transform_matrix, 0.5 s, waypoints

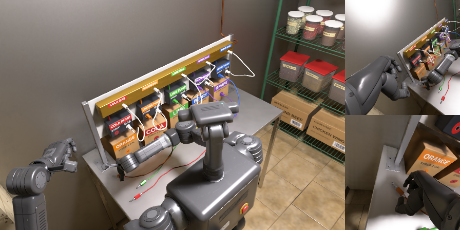R 501 133 42, 9 23 -97, 92 -38 0, 19, tips 16 23 106, 17 70 108, 6 44 74, -10 40 66, -22 39 59. L 337 310 456, 21 -42 -88, -78 47 -41, 18, tips 17 -24 106, 17 -70 108, 6 -44 74, -10 -40 66, -21 -39 60. Base. Camera -333 405 1103, 61 -47 -64, -65 -76 -6
right matrix: 0.374 0.923 0.090 0.501 0.895 -0.385 0.226 0.133 0.243 -0.004 -0.970 0.042; gripper: 0.019; thumb: 0.016 0.023 0.106; index: 0.017 0.070 0.108; middle: 0.006 0.044 0.074; ring: -0.010 0.040 0.066; little: -0.022 0.039 0.059
left matrix: -0.583 -0.785 0.210 0.337 -0.778 0.465 -0.422 0.310 0.234 -0.410 -0.882 0.456; gripper: 0.018; thumb: 0.017 -0.024 0.106; index: 0.017 -0.070 0.108; middle: 0.006 -0.044 0.074; ring: -0.010 -0.040 0.066; little: -0.021 -0.039 0.060
base: 0.000 0.000 0.000

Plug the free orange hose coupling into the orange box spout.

right matrix: 0.538 0.832 0.135 0.509 0.808 -0.554 0.200 0.121 0.241 0.001 -0.971 0.018; thumb: 0.017 0.023 0.107; index: 0.017 0.071 0.108; middle: 0.007 0.043 0.074; ring: -0.010 0.040 0.065
left matrix: -0.583 -0.785 0.210 0.337 -0.778 0.465 -0.422 0.310 0.233 -0.410 -0.882 0.456; thumb: 0.017 -0.024 0.107; index: 0.016 -0.070 0.108
